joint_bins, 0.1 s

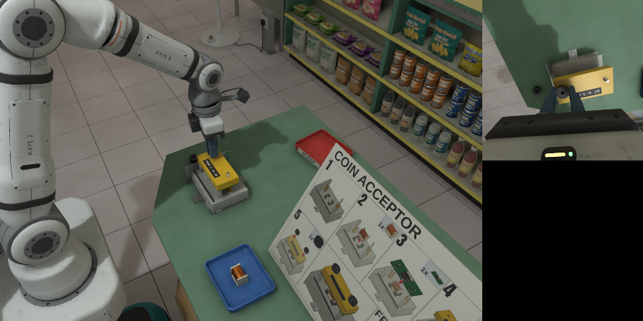R joints -11 14 118 0 48 22, 487 86 108, 0 0 -100, -18 -98 0, 24. Torso joints 422. Base. Camera 195 -640 807, 33 64 -69, 87 -49 -4

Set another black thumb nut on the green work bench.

128 128 128 127 128 86 43 128 128 128 128
